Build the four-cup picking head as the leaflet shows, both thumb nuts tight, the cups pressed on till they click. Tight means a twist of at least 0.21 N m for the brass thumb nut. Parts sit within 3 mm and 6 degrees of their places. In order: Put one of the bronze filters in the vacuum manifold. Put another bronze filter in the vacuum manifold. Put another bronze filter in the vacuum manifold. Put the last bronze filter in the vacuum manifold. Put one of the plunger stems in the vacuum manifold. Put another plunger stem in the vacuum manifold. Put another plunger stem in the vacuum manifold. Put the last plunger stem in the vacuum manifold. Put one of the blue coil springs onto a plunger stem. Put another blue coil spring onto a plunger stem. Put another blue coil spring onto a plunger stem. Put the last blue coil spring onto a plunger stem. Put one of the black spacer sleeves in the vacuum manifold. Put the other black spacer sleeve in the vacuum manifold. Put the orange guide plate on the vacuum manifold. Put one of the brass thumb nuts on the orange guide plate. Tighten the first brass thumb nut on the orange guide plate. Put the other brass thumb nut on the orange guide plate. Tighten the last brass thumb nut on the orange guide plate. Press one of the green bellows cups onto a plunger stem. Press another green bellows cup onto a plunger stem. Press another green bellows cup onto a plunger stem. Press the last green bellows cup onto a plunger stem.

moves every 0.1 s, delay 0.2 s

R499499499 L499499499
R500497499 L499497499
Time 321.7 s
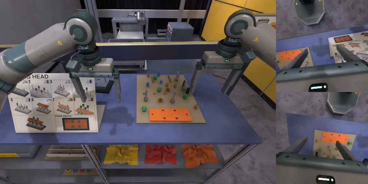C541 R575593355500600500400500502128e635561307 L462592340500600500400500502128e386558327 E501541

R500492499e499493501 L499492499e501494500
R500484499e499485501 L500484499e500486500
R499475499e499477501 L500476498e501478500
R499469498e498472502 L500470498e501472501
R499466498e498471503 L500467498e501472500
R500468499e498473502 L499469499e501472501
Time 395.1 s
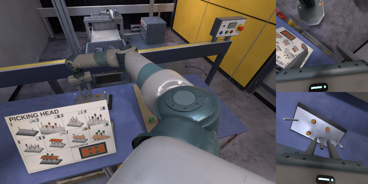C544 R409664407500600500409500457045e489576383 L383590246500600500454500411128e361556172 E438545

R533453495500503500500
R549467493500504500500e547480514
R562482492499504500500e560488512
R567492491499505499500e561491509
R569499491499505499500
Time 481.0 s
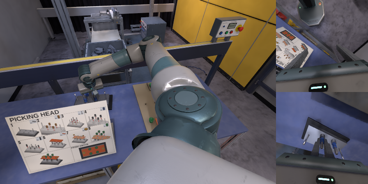C544 R427660396488596525409500458018e516568390 L383591246500600500454500411128e361557172 E438545

hold
R500500498500500499517
hold
R500499499
hold
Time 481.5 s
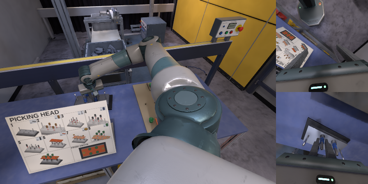C544 R427661396489596525409500458035e515569390 L383591246500600500454500411128e361558172 E438545

R501494499
R501487499
R501474499
R500459499
R507449500500501500500
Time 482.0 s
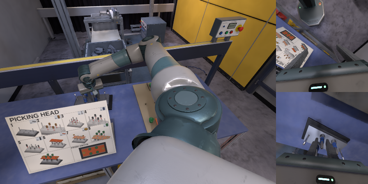C544 R427660396489596525409501458035e515568390 L383591246500600500454500411128e361557172 E438545

R518447503499503500500
R535457507498506499500
R551473512497510499500
R562489514497512499500e550489498
R567499516497513499500
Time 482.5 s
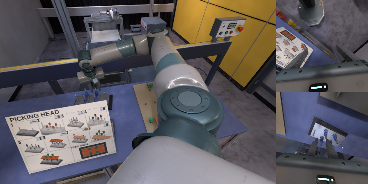C544 R434640398490596524408500462035e523561391 L383591246500600500454500411128e361558172 E438545

R567504516497513499500
R567506515496513498500
R567506515496513499500
R567506515497513499500
R568506515497514499500
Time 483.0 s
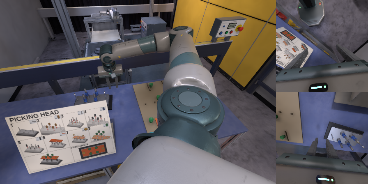C544 R462641405495598521402500480035e546557389 L383591246500600500454500411128e360558172 E438545

R568506515497514499500
R568505515496513499500
R567506515496513500500
R567505515496513500500
R567506516497513500500
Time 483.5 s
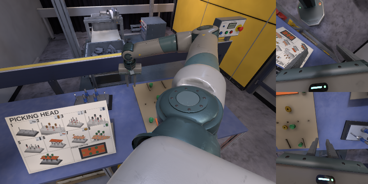C544 R490644412500599516400500499035e568555381 L383591246500600500454500411128e360558172 E438545

R567505516497513500500e535494479
R567506515497513500500e531496479
R567506515497513500500e529496479
R567506515497513500500e526496480
R566505515497514501500
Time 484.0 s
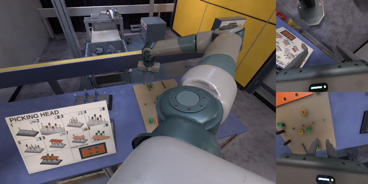C544 R519647419502599511402500519035e585551372 L382591246500600500454500411128e360558172 E438545

R566505515497514501500
R566505515497513501500
R566506515497513501500
R566506516497513501500e512501488
R566507516497513501500e509505491
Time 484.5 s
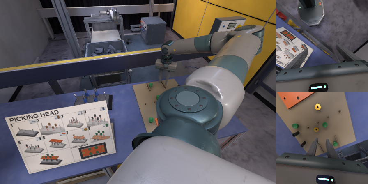C544 R547650426502600505407500538035e595549363 L382591246500600500454500411128e360558172 E438545

R564510515498513501500
R559516514498512501500
R546520510499509501500
R528521506
R513516502500503500500
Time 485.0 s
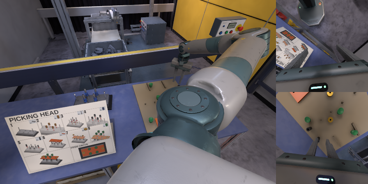C544 R571654432501600500415500553035e599550360 L382591246500600500454500411128e360558172 E438545

R505509500
hold
hold
hold
hold
hold
